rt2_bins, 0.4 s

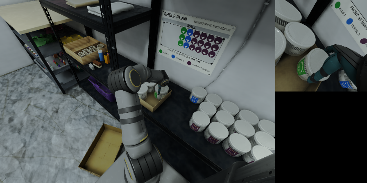R 289 -467 619, 0 -1 -100, 26 -97 1, 81, tips 13 -11 102, 18 92 102, 3 89 105. Base. Head -48 47. Camera -7 99 1245, 46 -51 -73, -74 -67 0

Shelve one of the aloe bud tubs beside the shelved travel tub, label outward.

0 128 128 154 128 128 128 24 128 128 128 128 128 128 128 128 128 128 128 128 128 128
